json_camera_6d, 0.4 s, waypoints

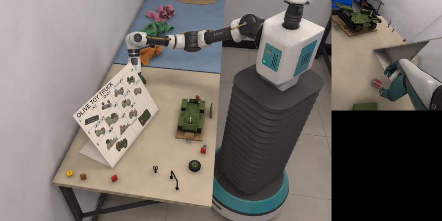R -150 -162 1619, 1 71 70, 6 70 -71, 39, tips 15 20 124, 23 74 125, 6 74 125, -10 40 66, -22 39 60. Base. Camera 1877, -1 -72 -70
{"arm": {"position": [-0.150, -0.162, 1.619], "rotation": [0.998, -0.048, 0.035, 0.059, 0.698, -0.713], "gripper": 0.039, "thumb": [0.015, 0.020, 0.124], "index": [0.023, 0.074, 0.125], "middle": [0.006, 0.074, 0.125], "ring": [-0.010, 0.040, 0.066], "little": [-0.022, 0.039, 0.060]}, "base": [0.000, 0.000, 0.000]}

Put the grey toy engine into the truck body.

{"arm": {"position": [-0.150, -0.114, 1.660], "rotation": [0.998, -0.045, 0.039, 0.060, 0.692, -0.720], "gripper": 0.038, "thumb": [0.015, 0.019, 0.124], "index": [0.023, 0.074, 0.125], "middle": [0.006, 0.074, 0.125], "ring": [-0.010, 0.040, 0.066], "little": [-0.021, 0.039, 0.060]}, "base": [0.000, 0.000, 0.000]}
